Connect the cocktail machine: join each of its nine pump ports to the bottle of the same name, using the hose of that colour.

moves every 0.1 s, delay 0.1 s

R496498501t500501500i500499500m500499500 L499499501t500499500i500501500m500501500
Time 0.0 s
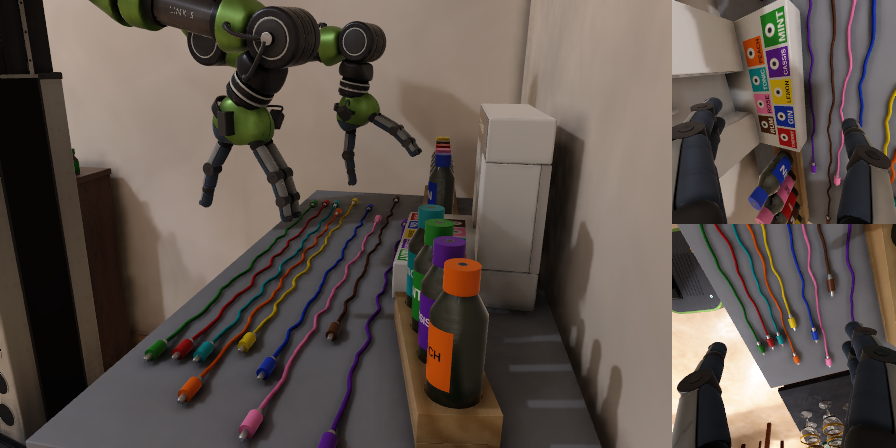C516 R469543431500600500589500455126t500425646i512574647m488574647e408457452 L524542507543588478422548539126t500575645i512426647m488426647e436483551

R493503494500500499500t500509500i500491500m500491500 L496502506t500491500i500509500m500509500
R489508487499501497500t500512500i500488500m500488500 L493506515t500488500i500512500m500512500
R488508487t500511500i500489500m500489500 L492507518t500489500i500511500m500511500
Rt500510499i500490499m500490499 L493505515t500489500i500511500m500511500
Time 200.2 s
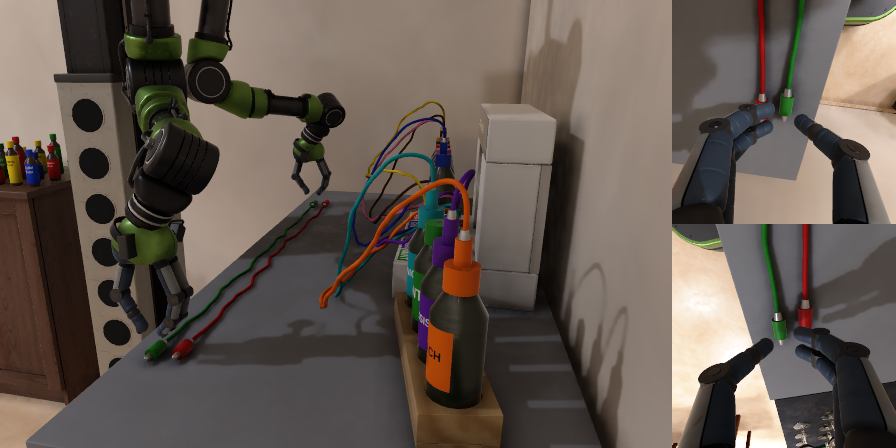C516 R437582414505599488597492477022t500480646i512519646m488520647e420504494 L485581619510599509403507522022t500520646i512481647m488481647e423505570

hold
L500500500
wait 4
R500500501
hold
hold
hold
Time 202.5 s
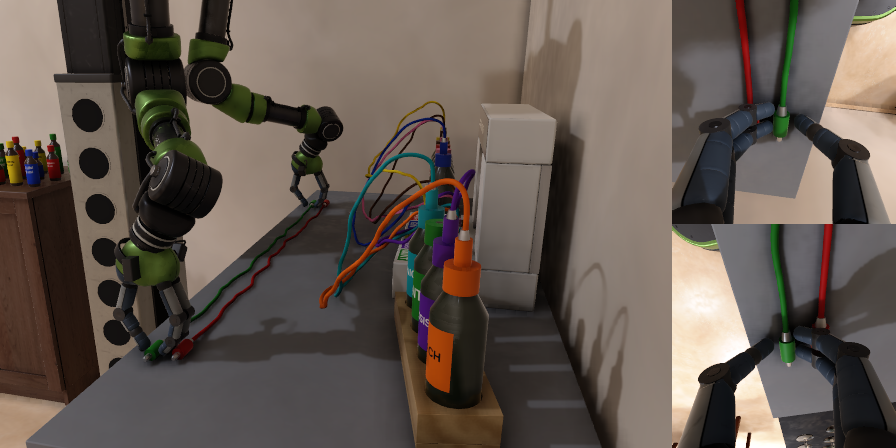C516 R436590417504599488597493477022t500480645i512519646m488520647e419504494 L483590618509599509403507523022t500520645i512481647m488481647e424505570

Rt500504500i500495500m500494500 L500501499t500496501i500505500m500506500
L500502499t500496500
R500504500 Lt500495500i500505500m500506500
Rt500504500i500495500m500494499 Lt500494500i500505500m500506500
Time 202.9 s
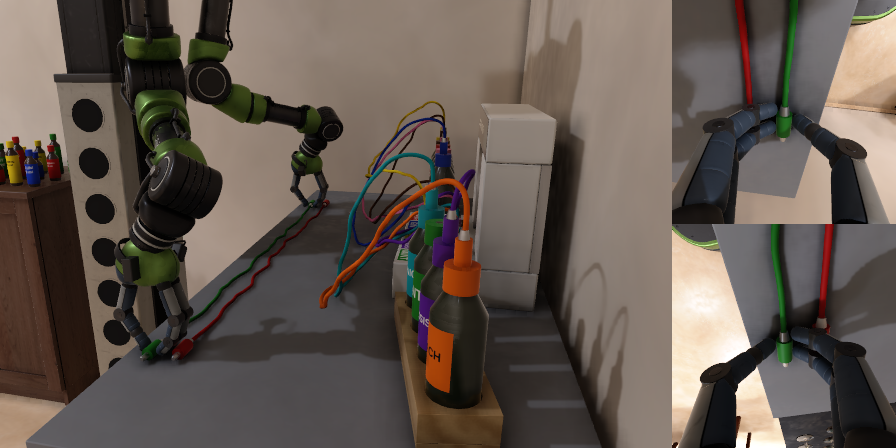C516 R436590417504599488597493477016t500483645i512515646m488515647e419504494 L483590618509599509403507523015t500517646i512485647m488485647e424505571

Rt500504500i500495500m500499499 L501502500t500499500i500505500m500501499
Rt500499500i500495500 Lt500498499i500502499m500504498
Rt500501500i500499500m500498500 Lt500494497i500505498m500507497
Rt500504498i500497498m500494498 Lt500489495i500508496m500510496
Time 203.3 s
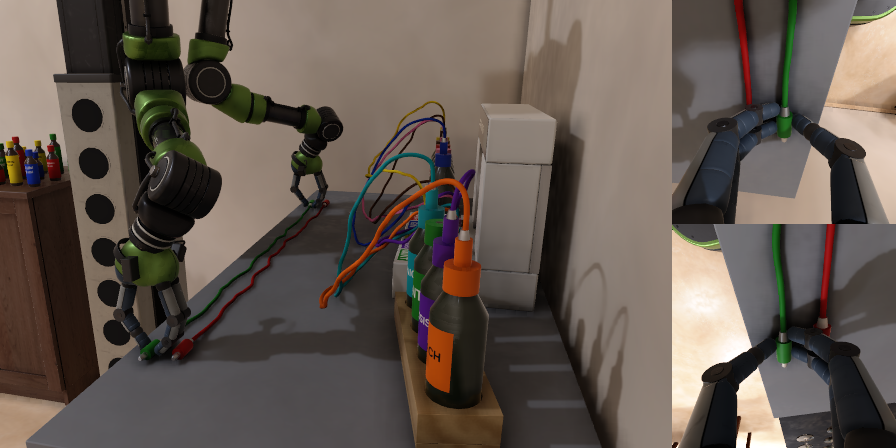C516 R436590417504599488597493477013t500483645i512512647m488515647e419504494 L483590618509599509403507523013t500517645i512487647m488486647e424505571

Rt500509497i500494497m500491497 Lt500488495m500510496
R501503500t500512496i500492497m500490497 Lt500489496
R502498500m500491497 L501496499i500508497
R503493500i500493497 L501491498
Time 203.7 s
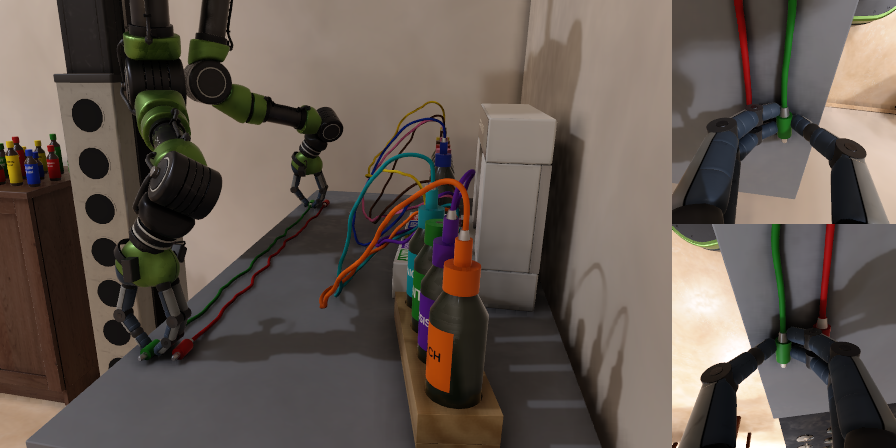C516 R436591417504599488597493477011t500484644i512511646m488513646e420504494 L483591618509599509403507523011t500515644i512488646m488487647e424505571

R505487501i500492497 L501485497
R506482503 L500482495
R509480504 L500480494
R511481506 L500481493
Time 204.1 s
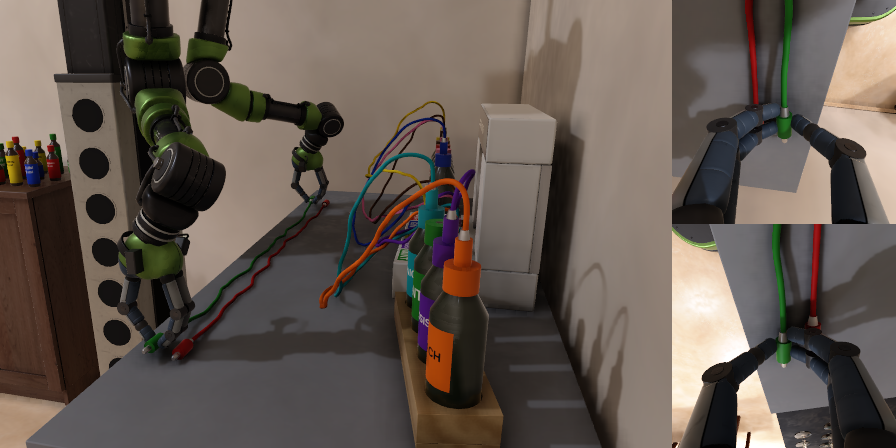C516 R438587417504599488597493477010t500485644i512511646m488513647e419504494 L484586617509599509403507523011t500515644i512488646m488487647e423505570

R509487505 L501486494
R506492503
L500497498
R501499500
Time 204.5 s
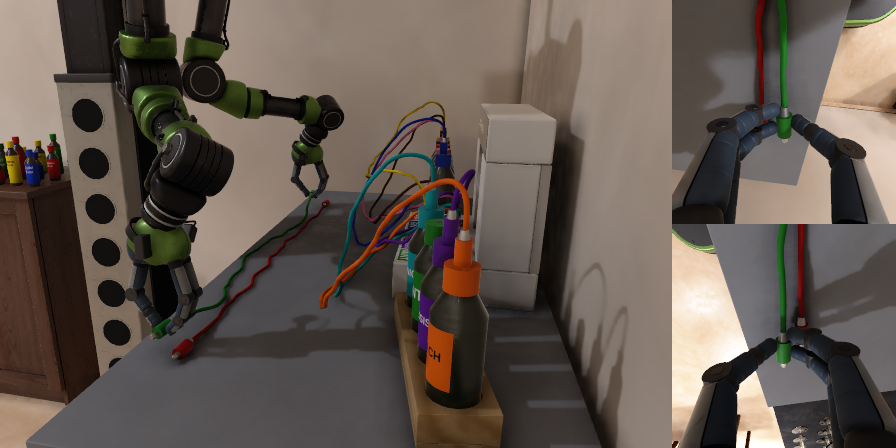C516 R440583418504599488597493477010t500485644i512511646m488513647e417504495 L484582615510599509403507523011t500515644i512488646m488487647e421504570

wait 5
L499500500
hold
hold
R507491501503499495500 L508489499497501496500
R514481501505499490500 L517477497494501492500
